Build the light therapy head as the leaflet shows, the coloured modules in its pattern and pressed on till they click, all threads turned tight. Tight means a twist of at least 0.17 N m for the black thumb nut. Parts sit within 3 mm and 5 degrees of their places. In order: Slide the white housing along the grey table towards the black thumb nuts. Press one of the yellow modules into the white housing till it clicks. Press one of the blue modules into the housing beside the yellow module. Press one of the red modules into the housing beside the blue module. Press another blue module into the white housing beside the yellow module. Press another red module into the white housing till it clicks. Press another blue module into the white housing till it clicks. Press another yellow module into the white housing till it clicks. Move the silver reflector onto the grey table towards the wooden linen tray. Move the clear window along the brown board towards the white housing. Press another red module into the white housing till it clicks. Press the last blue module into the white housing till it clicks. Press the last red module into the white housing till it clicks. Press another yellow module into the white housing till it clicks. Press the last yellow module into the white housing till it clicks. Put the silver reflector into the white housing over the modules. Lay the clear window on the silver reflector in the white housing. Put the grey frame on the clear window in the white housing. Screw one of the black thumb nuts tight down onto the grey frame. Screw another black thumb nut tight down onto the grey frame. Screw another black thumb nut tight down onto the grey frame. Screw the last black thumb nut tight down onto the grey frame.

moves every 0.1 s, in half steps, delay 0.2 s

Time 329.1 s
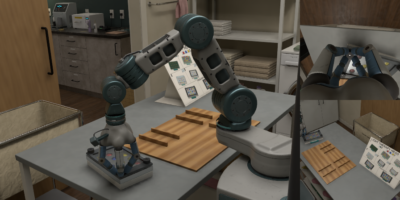C518 R467641503500600500486500599018t500483656i517500656m500519657r480500657e528539515

R500498502500582500500i471500481r533500478
R500498500500564500500
R500498500500526502500
hold
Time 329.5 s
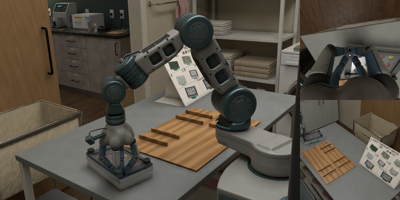C518 R467641503500600500514500599017t500483656i517500656m500519657r481500657e527538515

hold
hold
hold
hold
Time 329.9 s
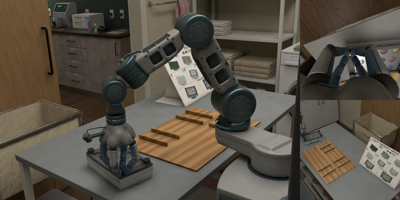C518 R467641503500600500524500597017t500483656i517500656m500519657r481500657e528538515

R500496500
hold
hold
hold
R500496500500546500500
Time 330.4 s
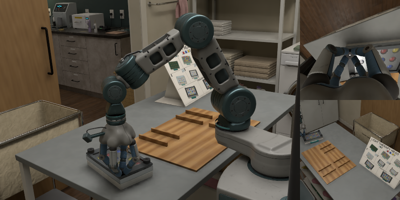C518 R467641503500600500525500597017t500483656i517500656m500519657r481500657e528538515

R500496500500582500500
R500496500500564500500
R500496500500528500500
Rt500520489m499467477
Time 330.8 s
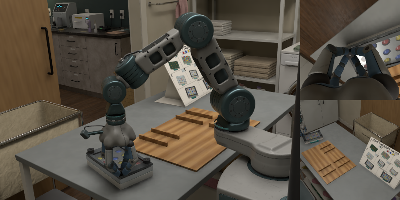C518 R467641503500600500556500583017t500483656i517500656m500519657r481500657e528538514

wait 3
Rm499467478
hold
hold
R500494500t500510495i485500492m499482490r517500490
R500488502t500501500i499500500m500500499r501500500
R499468508t500498500i502500500m500502500r498500500
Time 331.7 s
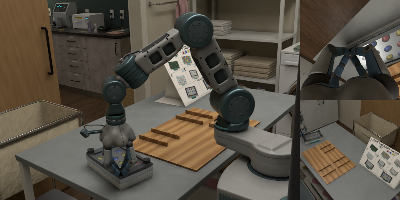C518 R467641503500600500560500580017t500483656i517500656m500519657r481500657e527537514

R496450522t500496500i504500500m500504500r496500500
R493456562t500492500i508500500m500507500r493500500
R487476601r494500500
R483490623t500495500i505500500
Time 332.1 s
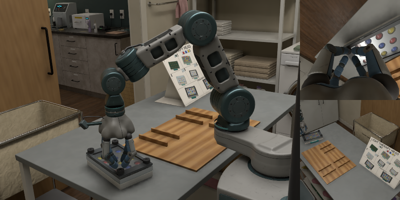C518 R467634506499600500561500579023t500479657i520500657m500522657r478500657e530536515

R482496627i503500500m500502500r498500500
R480500624
R481502623
R483502611
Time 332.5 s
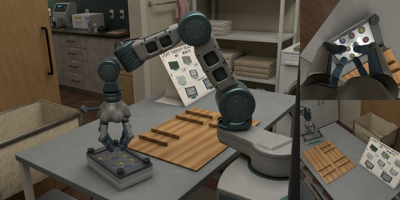C518 R463632532500600500561500579035t500473657i526500657m500527657r473500657e529538524

R486504593e484526544
R488508567
R494514544
R497510520
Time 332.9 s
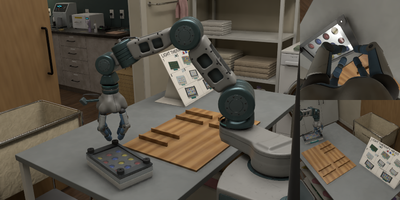C518 R460633553500600500561500579035t500473657i527500657m500527657r473500657e525543534

R499504506
hold
hold
hold
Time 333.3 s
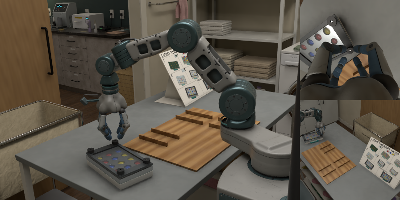C518 R459634558500600500561500579035t500473657i527500657m500527657r473500657e524545537

hold
hold
R500502500
R500504500
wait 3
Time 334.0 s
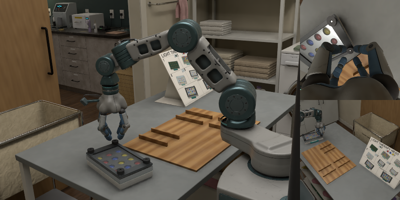C518 R459635558500600500561500579035t500473657i527500657m500527657r473500657e524545537

R500512500
R500526500
R500530500
R500526500
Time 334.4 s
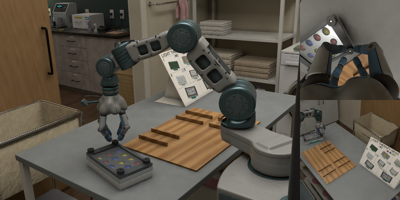C518 R459637557500600500561500579035t500473657i527500657m500527657r473500657e523545537

hold
hold
R502500500
Rt500504500i496500500m500496500r504500500
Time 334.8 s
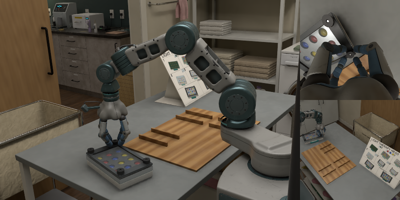C518 R459641558500600500561500579035t500473657i527500657m500527657r473500657e522546537

R500500500
Rm500496500r504500500
Rt500504500i496500500m500496500r504500500
Rm500496500r504500500
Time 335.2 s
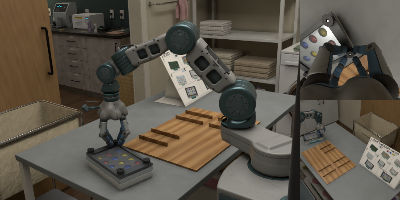C518 R459641558500600500561500579029t500476657i524500657m500524657r476500657e522546537

Rt500504500i496500500m500496500r504500500
Rt500504500i496500500m500495500r504500500
Rt500499500i501500500m500501500r504500500
Rt500502499i496500498m500495498r504500498
Rt500507497i489500495m500488494r510500495
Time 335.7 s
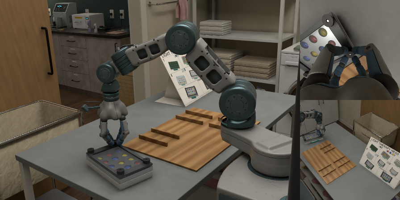C518 R459641558500600500561500579021t500480658i521500658m500521658r480500658e522546537

Rt500508496i487500494m500486493r512500494
hold
Rt500508496i487500493m500486493r513500493
Rt500509496i485500492m500484492r515500492
Rt500510495i483500492m500482491r516500491
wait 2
R500498500500538500500t500515492i475500486m500474485r524500486
R500498500500572500500t500519489i470500481m500469480r530500481
R500498500500558500500t500520489i469500480m500468479r530500480
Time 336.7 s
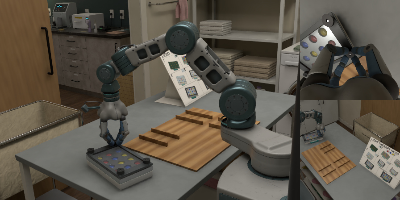C518 R459641558500600500561500579019t500481656i519500657m500519657r482500657e522546537

hold
Ri468500479
hold
hold
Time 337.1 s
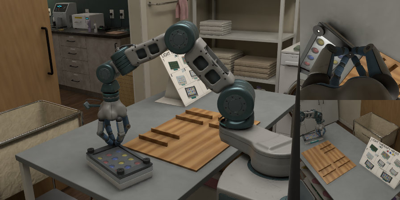C518 R459641557500600500584500554018t500482656i520500657m500519657r482500656e521546537

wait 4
R500498502500542500500
R500498500500574500500
R500498500500558500500
R500496500500524500500
